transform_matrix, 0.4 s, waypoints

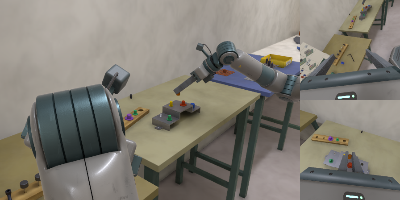R 739 -228 130, 70 15 -70, 21 -98 0, 15. L 460 464 261, 63 -47 -62, -75 -57 -33, 128. Base. Camera 103 716 544, 59 -71 -38, -76 -65 2
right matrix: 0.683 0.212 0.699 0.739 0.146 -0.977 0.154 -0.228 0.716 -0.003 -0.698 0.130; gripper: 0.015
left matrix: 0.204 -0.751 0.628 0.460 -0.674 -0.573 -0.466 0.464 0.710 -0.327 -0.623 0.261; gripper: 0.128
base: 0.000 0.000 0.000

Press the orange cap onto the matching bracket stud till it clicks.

right matrix: 0.679 0.238 0.694 0.757 0.163 -0.971 0.173 -0.142 0.716 -0.004 -0.699 0.092; gripper: 0.000
left matrix: 0.203 -0.751 0.628 0.460 -0.674 -0.573 -0.467 0.464 0.711 -0.329 -0.622 0.261
